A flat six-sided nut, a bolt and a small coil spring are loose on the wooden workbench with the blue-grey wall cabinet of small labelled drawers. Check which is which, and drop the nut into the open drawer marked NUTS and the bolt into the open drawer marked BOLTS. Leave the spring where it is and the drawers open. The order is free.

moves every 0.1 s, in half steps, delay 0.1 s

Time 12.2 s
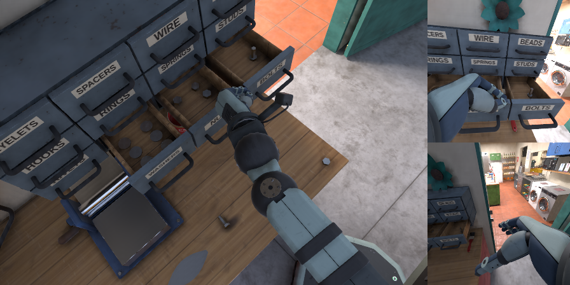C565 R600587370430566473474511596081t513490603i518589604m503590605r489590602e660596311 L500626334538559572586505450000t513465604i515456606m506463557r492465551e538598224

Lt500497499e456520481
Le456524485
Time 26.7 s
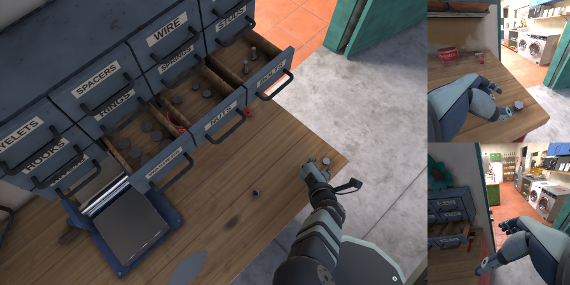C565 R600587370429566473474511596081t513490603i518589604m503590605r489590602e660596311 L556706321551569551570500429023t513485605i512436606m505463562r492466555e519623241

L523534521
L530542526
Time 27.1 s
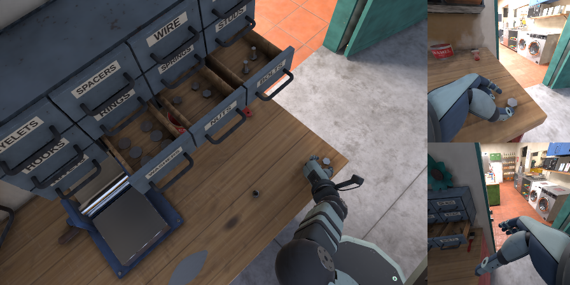C565 R600587371430566473474511596081t513490603i518589604m503590605r489590602e660596311 L561714327551569551570500429023t513485605i512436606m505463562r492466555e522629250

L519522513
L508510506
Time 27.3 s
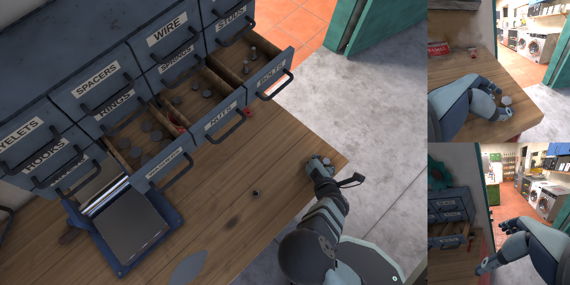C565 R600587371429566473474511596081t513490603i518589604m503590605r489590602e660596311 L563717329551569551570500429023t513485605i512436606m505463562r492466555e524631253

hold
hold
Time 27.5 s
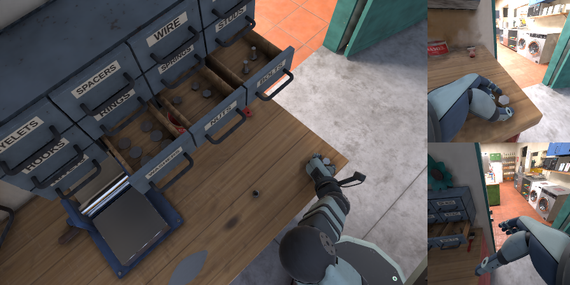C565 R600587370429566473474511596081t513490603i518589604m503590605r489590602e660596311 L563717329551569551570500429023t513485605i513436606m505463562r492466555e524632254

hold
Lt500498500i500503500
Lt500494500i500506500
hold
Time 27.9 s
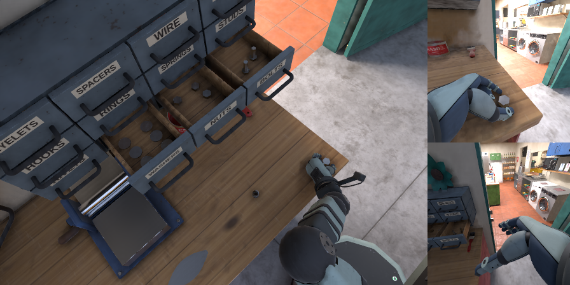C565 R600587370430566473474511596081t513490603i518589604m503590605r489590602e660596311 L563717329551569551570500429020t513484605i513438606m505463562r492466555e524632254

Lt500495500i500507500
Lt500495500i500507500
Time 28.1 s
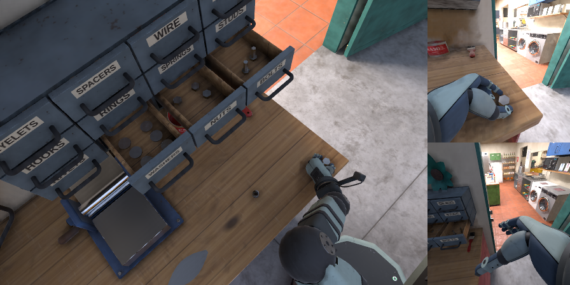C565 R600587370430566473474511596081t513490603i518589604m503590605r489590602e660596311 L563717329551569551570500429015t513480605i513441606m505463562r492466555e524632254

Lt499495500i500507500
Lt499495500i500507500
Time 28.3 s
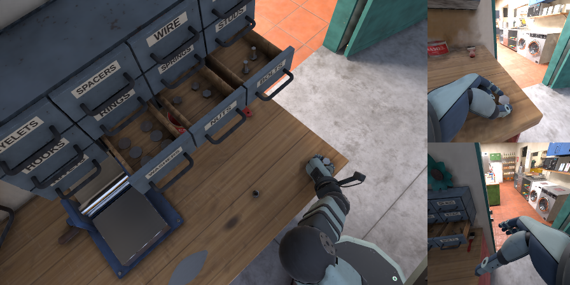C565 R600587370430566473474511596081t513490603i518589604m503590605r489590602e660596311 L563717329551569551570500429010t513478605i513445606m505463562r492466555e524632254

Lt499495500i500506500
Lt500496499i501506498
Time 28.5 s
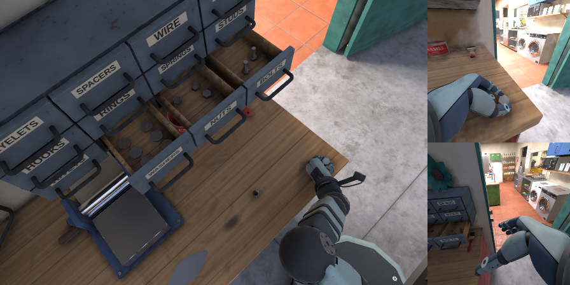C565 R600587370429566473474511596081t513490603i518589604m503590605r489590602e660596311 L563717329551569551570500429009t513477605i513446607m505463562r492466555e524632254

Lt501492497i502510496m500500498r500500498
Lt501491497i502510496m500500497
